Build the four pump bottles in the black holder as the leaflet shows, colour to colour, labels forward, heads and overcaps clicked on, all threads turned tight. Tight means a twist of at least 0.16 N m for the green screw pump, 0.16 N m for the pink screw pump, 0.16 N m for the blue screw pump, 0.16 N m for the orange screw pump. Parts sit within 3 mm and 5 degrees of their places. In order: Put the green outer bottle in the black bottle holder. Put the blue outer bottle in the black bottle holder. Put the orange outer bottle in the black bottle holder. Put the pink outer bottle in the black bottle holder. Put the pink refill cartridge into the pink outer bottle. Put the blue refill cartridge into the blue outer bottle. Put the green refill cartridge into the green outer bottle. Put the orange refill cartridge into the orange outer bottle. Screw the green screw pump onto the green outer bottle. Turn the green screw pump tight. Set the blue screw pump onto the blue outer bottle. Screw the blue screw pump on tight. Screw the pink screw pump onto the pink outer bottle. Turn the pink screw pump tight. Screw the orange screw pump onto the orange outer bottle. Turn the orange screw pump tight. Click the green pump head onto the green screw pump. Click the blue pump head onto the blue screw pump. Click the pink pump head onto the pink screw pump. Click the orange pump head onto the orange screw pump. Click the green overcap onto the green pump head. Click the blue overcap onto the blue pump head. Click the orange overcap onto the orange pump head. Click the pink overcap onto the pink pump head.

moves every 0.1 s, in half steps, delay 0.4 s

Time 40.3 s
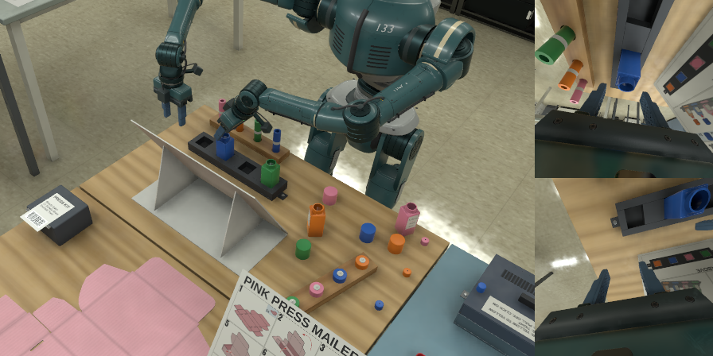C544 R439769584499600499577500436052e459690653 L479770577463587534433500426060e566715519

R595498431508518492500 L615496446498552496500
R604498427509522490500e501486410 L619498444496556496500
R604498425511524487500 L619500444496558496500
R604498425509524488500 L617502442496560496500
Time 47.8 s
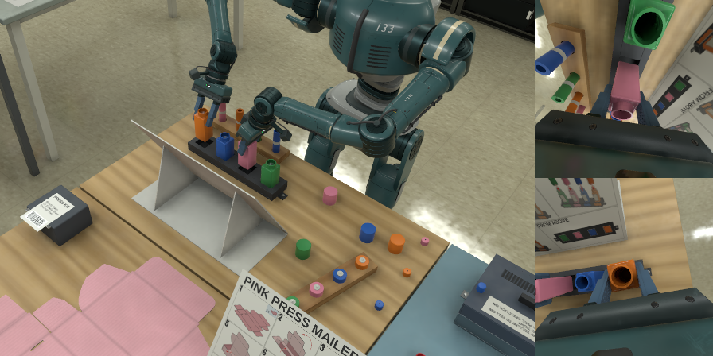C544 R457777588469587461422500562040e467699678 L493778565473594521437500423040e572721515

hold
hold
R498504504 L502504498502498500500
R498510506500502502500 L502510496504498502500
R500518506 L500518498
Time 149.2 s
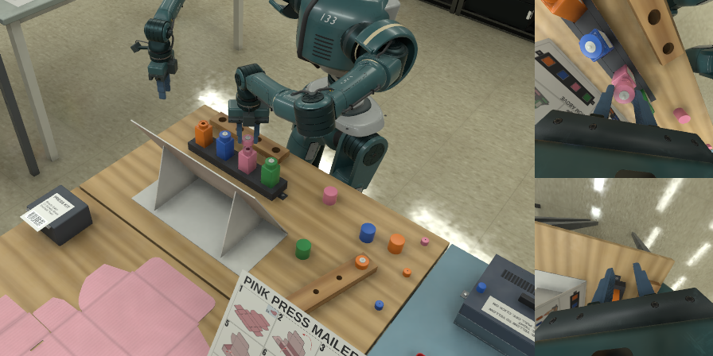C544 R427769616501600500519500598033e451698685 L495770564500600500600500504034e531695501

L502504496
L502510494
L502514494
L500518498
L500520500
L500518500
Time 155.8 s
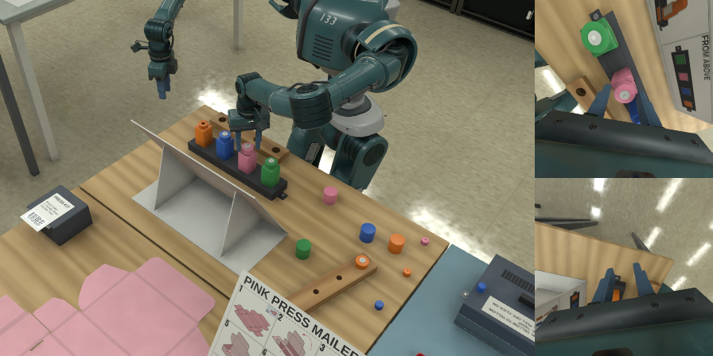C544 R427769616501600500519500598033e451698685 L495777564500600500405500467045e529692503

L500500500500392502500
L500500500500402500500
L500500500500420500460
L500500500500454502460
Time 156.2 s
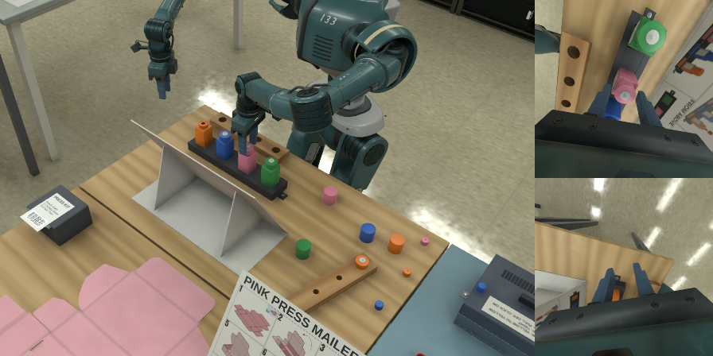C544 R427769616501600500519500598033e451698685 L495777564500600500460500408045e529694503

L500500500500484500460
L500500500500498500500
hold
L500502500
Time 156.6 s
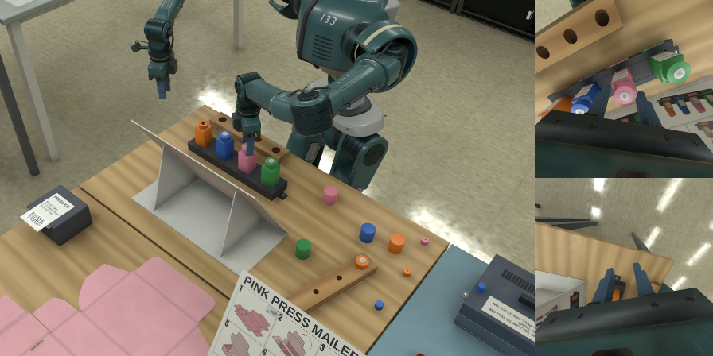C544 R427769616501600500519500598033e451698685 L495777564500600500530500405040e529696502

L500504500500506500500
L500506500500532500500e496496504
L500506500500564498500
L500506500500590498500
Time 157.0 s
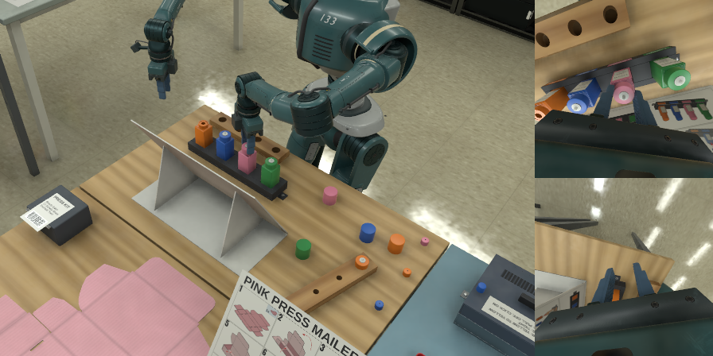C544 R427769616501600500519500598033e451698685 L495777564500600500537500407034e530696502

L500506500500604498500e494490506
L502506500500612498500
L502506500500614498500
L500506500500614498500
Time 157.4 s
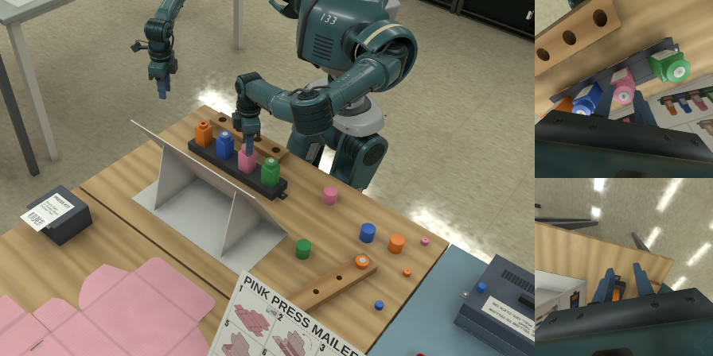C544 R427769616501600499519500598033e451698685 L495777564500600500506500400034e529695502

L500504500500612498500e494490506
L500504500500612498500
L500504502500612498500
L502504502498612498500
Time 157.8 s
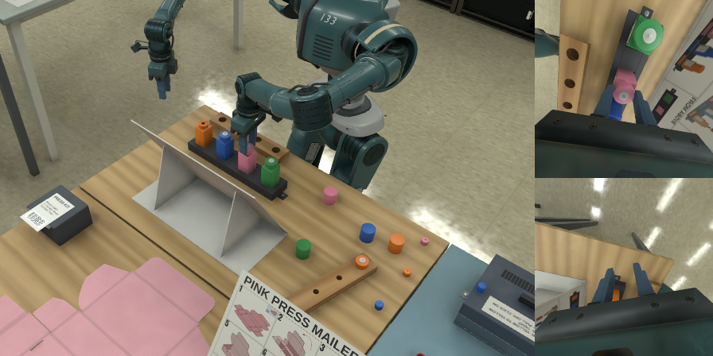C544 R427769616501600500519500598033e451698685 L495777564500600500438500421034e529693503

L502504500500612498500
L502504500500612498500e496490506
L502504500500612498500
L502504500498612496500
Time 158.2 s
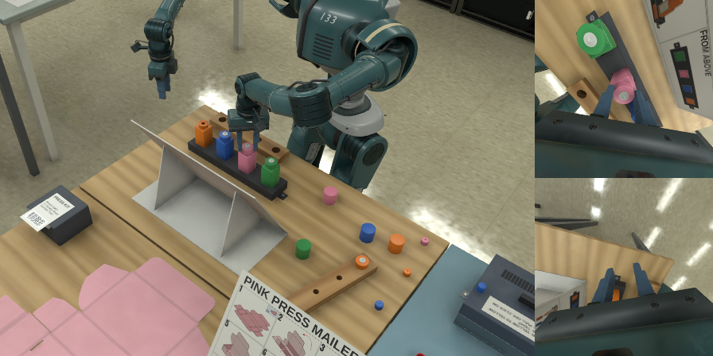C544 R427769616501600500519500598033e451698685 L495777564500600500400500503034e528691504

L502504500498612496500
L502504500498612496500e492492508
L502504500498612498500
L502504500498612498500
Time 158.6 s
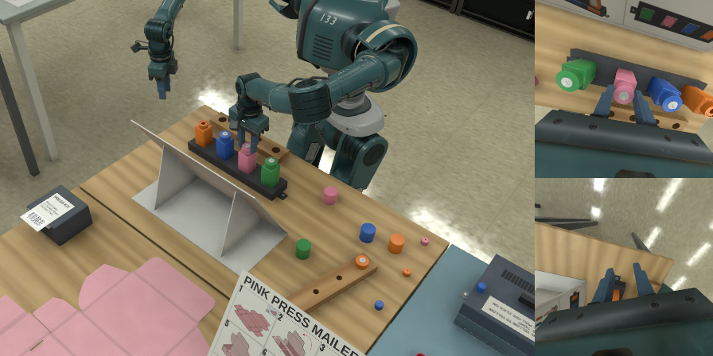C544 R427769616501600500519500598033e451698685 L495777564499600500428499569034e528689504

L502504498498610498500
L500504498498598498500
L500504498498580498500e496494504
L500504498498548498500
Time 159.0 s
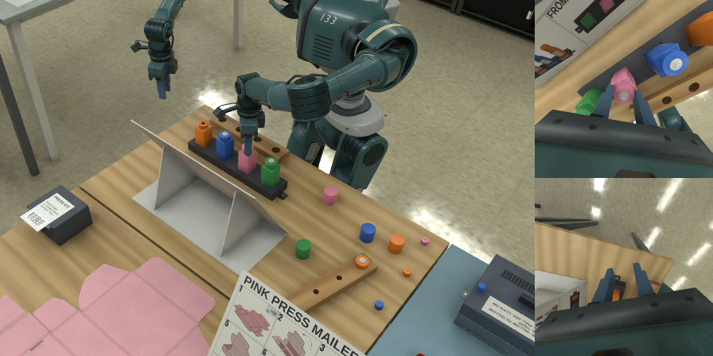C544 R427769616501600499519500598033e451698685 L495777564499600500513500599034e527688505

hold
hold
hold
L500502500500500500511
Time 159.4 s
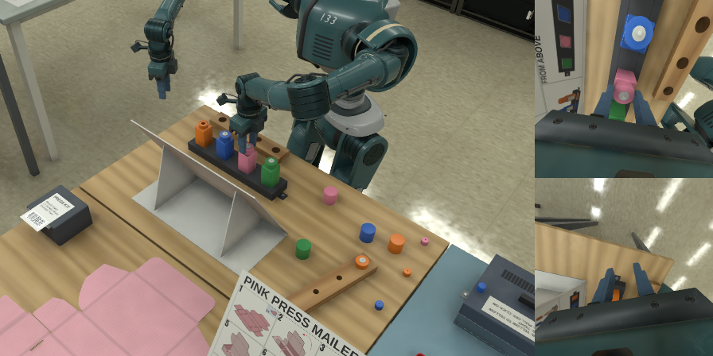C544 R427769616501600500519500598033e451698685 L495777564500600500568500574034e527687505

hold
hold
hold
L502500500500484500500
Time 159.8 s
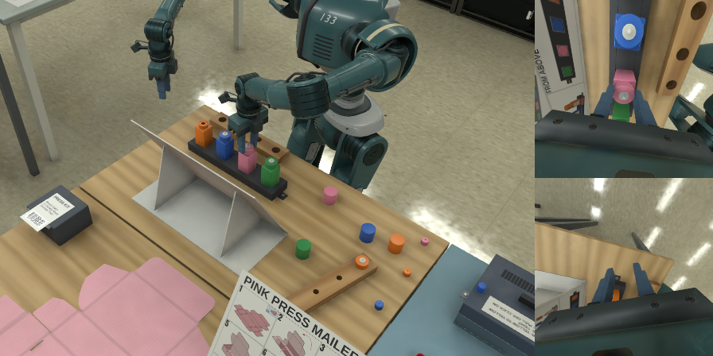C544 R427769616501600500519500598033e451698685 L495777564500600500573500568034e527687505

L502500500500454500500
L500500498500426502500
L500500498500406502500
L500500500500396502500e500502500
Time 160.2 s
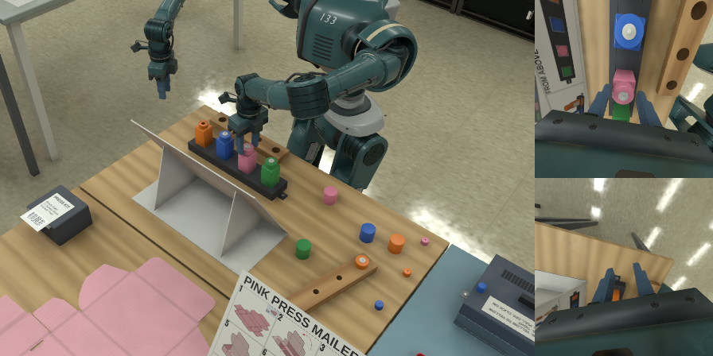C544 R427769616501600500519500598033e451698685 L495778564500600500572500569045e527687505

L500500500500394502500
L500500500500396500500
L500502500500394500500
L500500500500394502500e500502500
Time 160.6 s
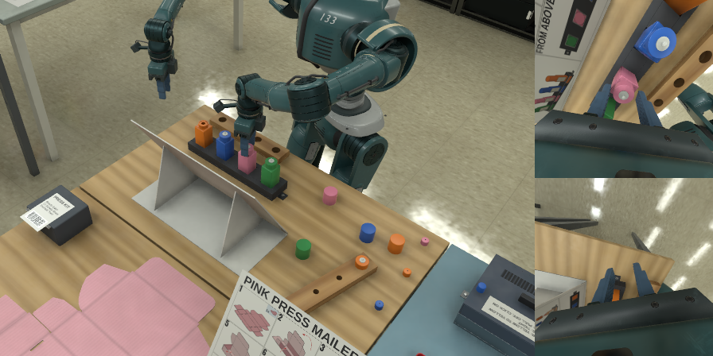C544 R427769616501600500519500598033e451698685 L495778564500600500522500598045e527688505

L500500500500394502500
L500500500500396502500
L500500500500396502500
L500500500500394502500
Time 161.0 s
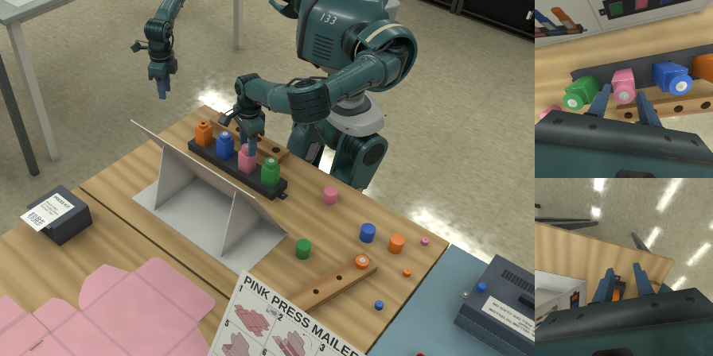C544 R427769616501600500519500598033e451698685 L495778564500600500445500584045e528690504

L500500500500392502500e500504500
L500500500500394502500
L500500500500394502500
L500502500500394502500
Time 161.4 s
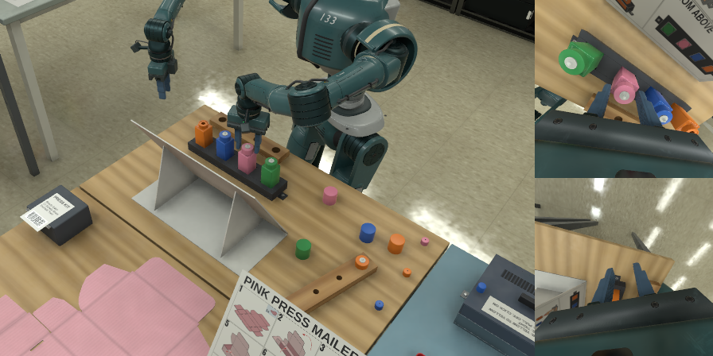C544 R427769616501600500519500598033e451698685 L495778564500600500402500520045e528691504

L500502500500394502500e502508498
L500500500500402502500
L500498500500414502500
L500500500500438502460
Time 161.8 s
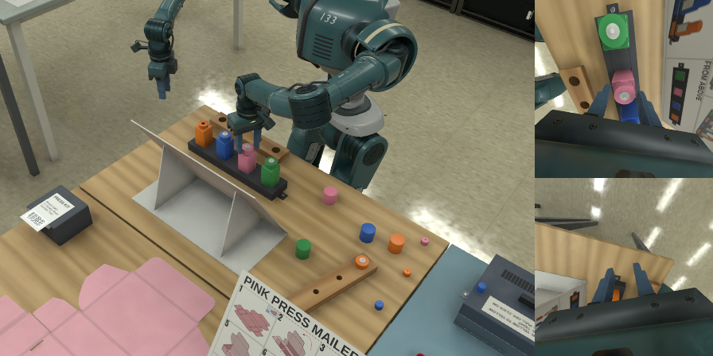C544 R427769616501600500519500598033e451698685 L495778564500600500417500444045e528692503

L502502500500472500460
L500500500500494500460
L500500500500500500465
hold
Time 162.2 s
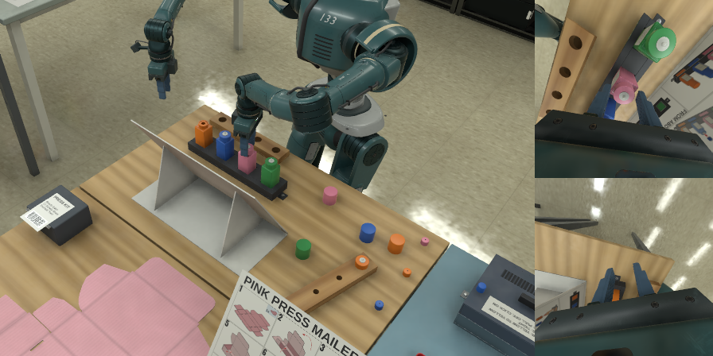C544 R427769616501600500519500598033e451698685 L495778564500600500476500403042e529695503

hold
L500500500500518500500
L500500500500548500500
L500500502500574498500e494488506
L500500502500594498500
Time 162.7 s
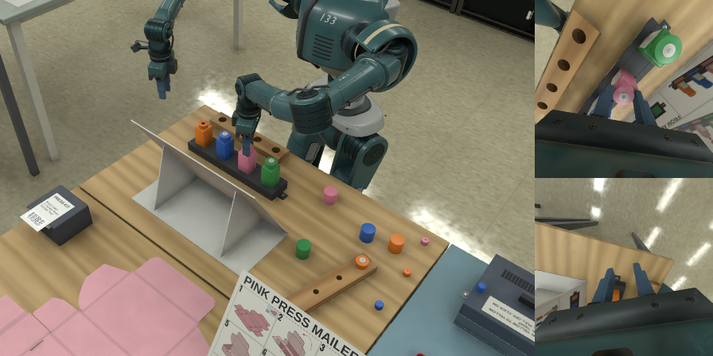C544 R427769616501600500519500598033e451698685 L495778564500600500479500402034e529695502

L500500502500604498500
L500500502502604498500
L500500502502606498500e500490500
L502500500500606498500
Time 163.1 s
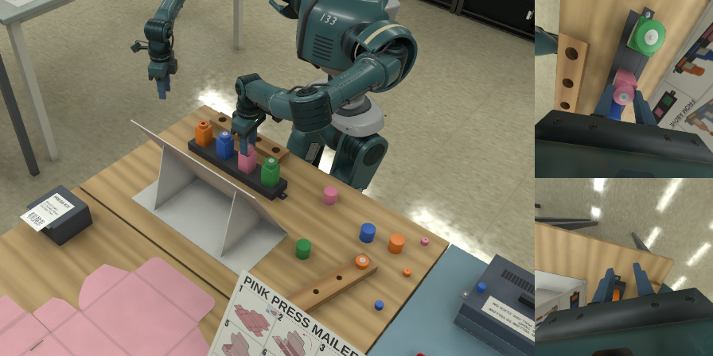C544 R427769616501600500519500598033e451698685 L495778563500600499434500425034e528693503

L502500500500606498500
L500500500500606496500
L500500500500606496500e496490504
L500500500500606498500
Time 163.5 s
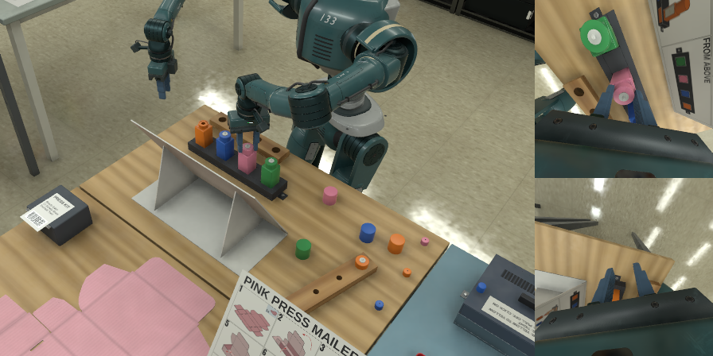C544 R427769616501600499519500598033e451698685 L495778564499600500401499485034e528692503

L502500500498606498500
L502500500498606498500
L502500500498606498500e494490508
L500500498498606496500
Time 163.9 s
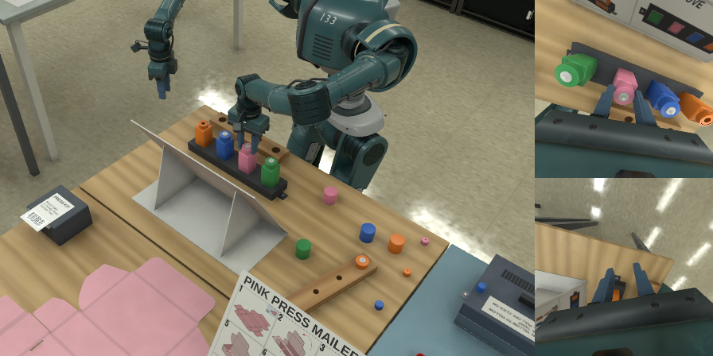C544 R427769616501600499519500598033e451698685 L495778564500600501426499568034e528690504

L500500498498608496500
L500500500500608498500
L500500500500602500500e496492506
L500500500500590500500
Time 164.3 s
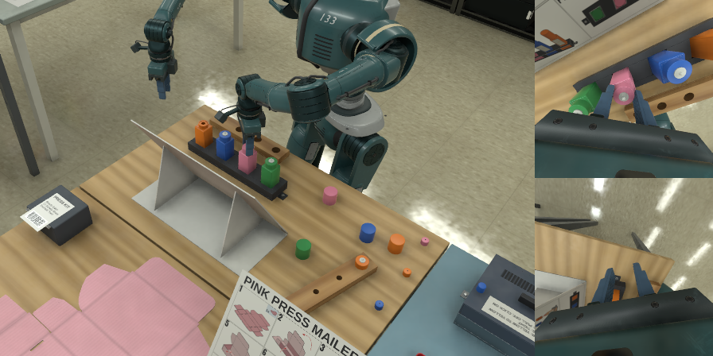C544 R427769616501600500519500598033e451698685 L495778564500600500486500599034e527689505

L500500502500564500500
L500500500500530500500
hold
hold
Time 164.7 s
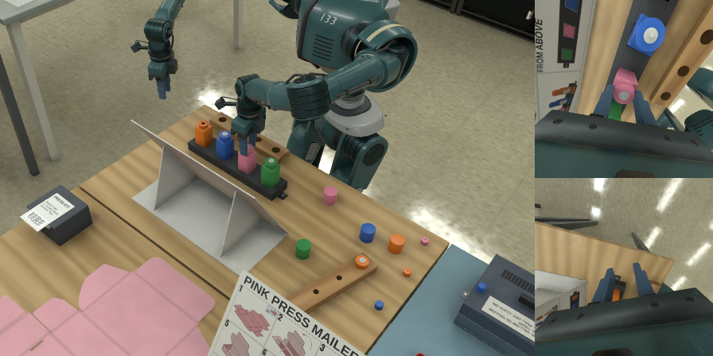C544 R427769616501600499519500598033e451698685 L495778563500600500564500577035e527687505

R481492515 L500500502500502500511
R460484532
R454482538
R460486534
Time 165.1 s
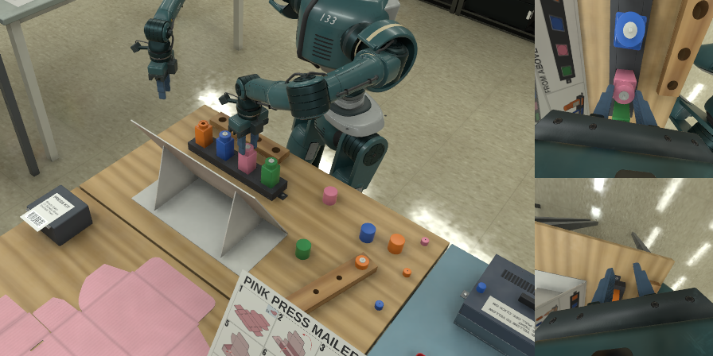C544 R427769616501600500519500598033e451698685 L495778563500600500573500568034e527687505

R475490519
L500496498500500500505
L500474498
L504450496500496500500
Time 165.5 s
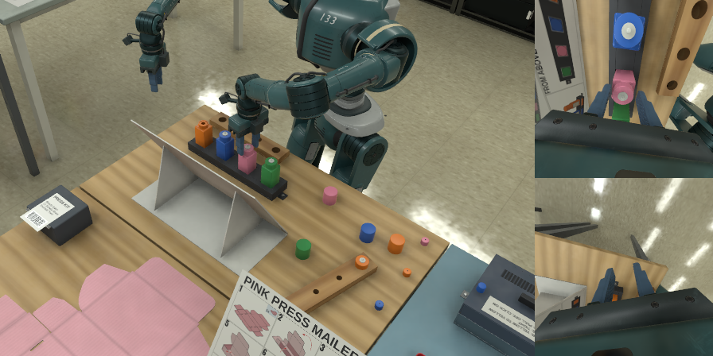C544 R419766623501600499519500598033e452697688 L495778564500600500574500568045e527687505

L517448479500484500500
L536458456500468500500
L551474431500456500500e577480448
L560488417500450500500e595486443
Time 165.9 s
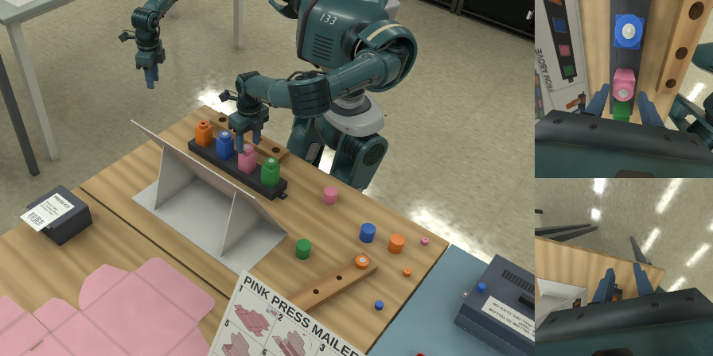C544 R417765624501600499519500598033e452697689 L495773563500600500573500569050e529684504

L562498411500444500500e605498447
L564504409500438498500e614508452
L564508411500432498500e624528456
L564508413500428500500e632546465
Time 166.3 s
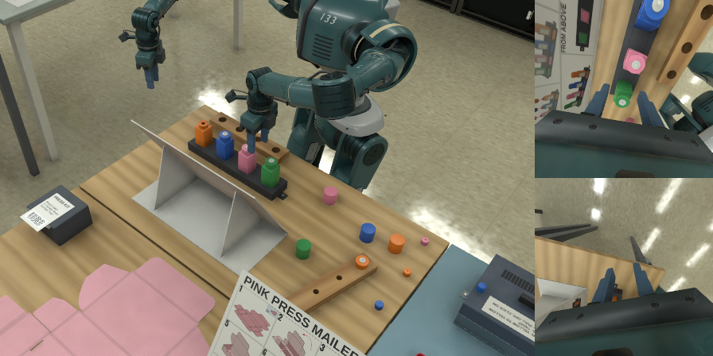C544 R418765623501600499519500598033e452697689 L504766552499600500553500585050e539680497

L566510413500426500500e639558479
L568512411500424500500
L568516413498422498500
L566516415498420498500
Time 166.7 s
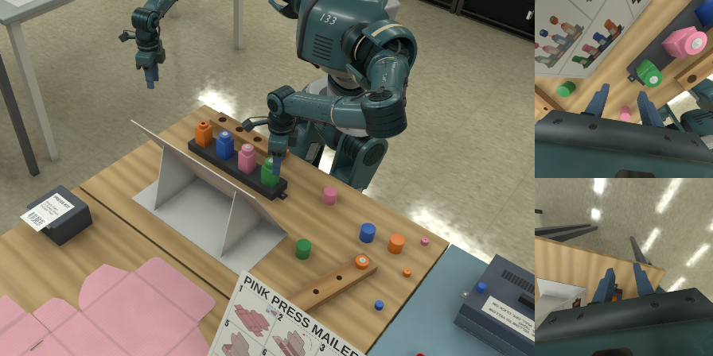C544 R418765623501600499519500598033e452697689 L519767531500600501501499600050e572685485

L568518416500422500500
L572520418500424500500
L574520422500426498500
L574522424498428498500
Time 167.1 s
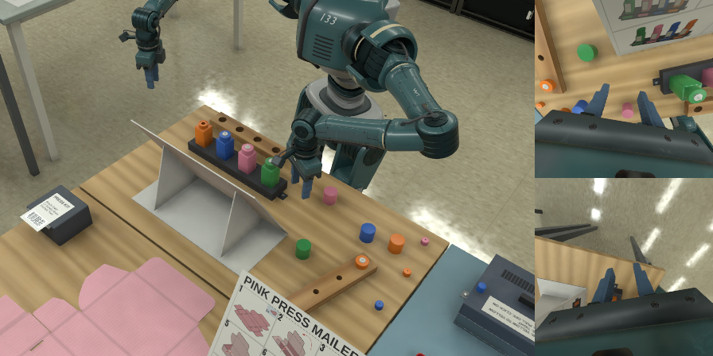C544 R418765624501600499519500598033e452697689 L533770512500600500444500583050e601695486

L576524428498432500500
L579528432500436500500
L579532438500442500500
L575536446498446500500
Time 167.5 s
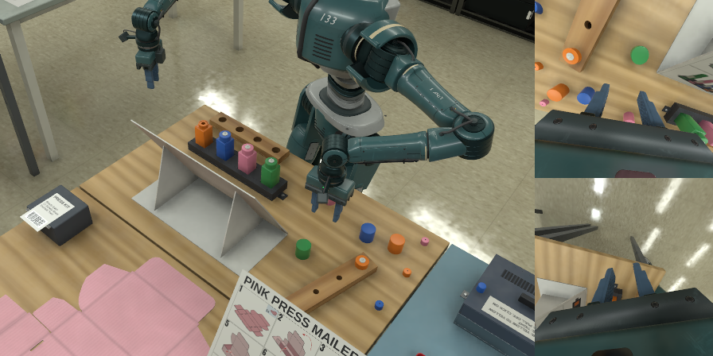C544 R418765623501600499519500598033e452697689 L549775494500600500408500540050e622702496

L556538463498454498500
L537534478500464498500
L517520489500480500500
L506508498e504510506
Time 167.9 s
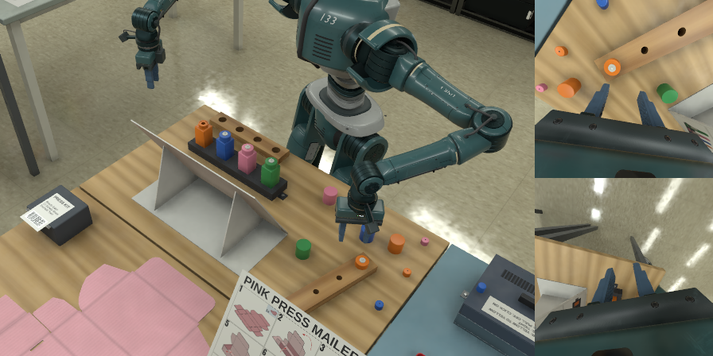C544 R418765623501600499519500598033e452697689 L566782481500600500400500495050e634704505

Le500508502
L498500500498500500500
hold
L498498500500500500500
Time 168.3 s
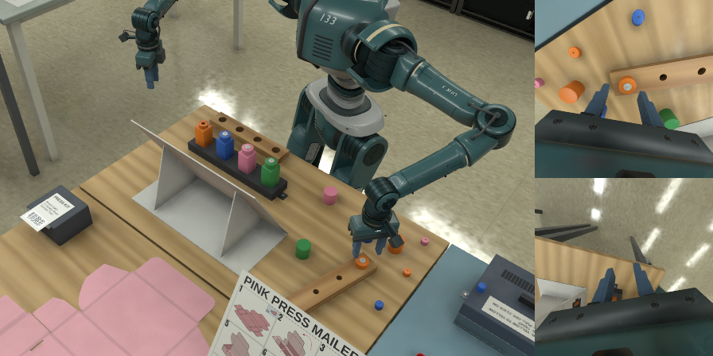C544 R418765623501600499519500598033e452697689 L571787478500600501402500478050e635705507

L500498500
hold
hold
L496506498
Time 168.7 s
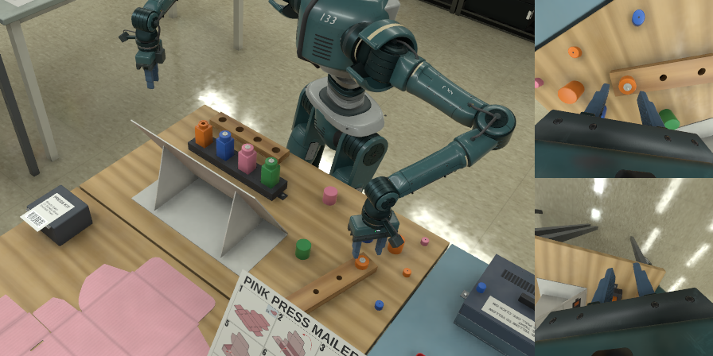C544 R418765623501600499519500598033e452697689 L571787478500600500402500478050e635705507

L492512498
L492512498e485486485
L494514498e485484485
L496526498e481482481
L500536498e479486481
